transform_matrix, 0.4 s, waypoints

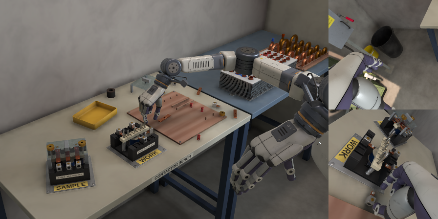R 642 -428 57, 3 3 -100, 85 52 4, 17, tips 15 24 124, 15 69 125, 7 42 72, -10 41 65, -22 40 58. L 527 337 390, 0 0 -100, -100 0 0, 96, tips 15 12 123, 21 -106 124, 4 -106 125, -13 -107 122, -28 -104 102. Base. Camera 836 895 904, -16 -84 -51, -99 17 3
right matrix: -0.521 0.853 0.030 0.642 0.854 0.520 0.030 -0.428 0.010 0.041 -0.999 0.057; gripper: 0.017; thumb: 0.015 0.024 0.124; index: 0.015 0.069 0.125; middle: 0.007 0.042 0.072; ring: -0.010 0.041 0.065; little: -0.022 0.040 0.058
left matrix: 0.000 -1.000 -0.001 0.527 -1.000 0.000 -0.001 0.337 0.001 0.001 -1.000 0.390; gripper: 0.096; thumb: 0.015 0.012 0.123; index: 0.021 -0.106 0.124; middle: 0.004 -0.106 0.125; ring: -0.013 -0.107 0.122; little: -0.028 -0.104 0.102
base: 0.000 0.000 0.000

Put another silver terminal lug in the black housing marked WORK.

right matrix: -0.516 0.856 0.030 0.642 0.856 0.516 0.029 -0.428 0.009 0.040 -0.999 0.041; index: 0.015 0.068 0.125; middle: 0.006 0.044 0.074; ring: -0.010 0.040 0.066; little: -0.021 0.040 0.059
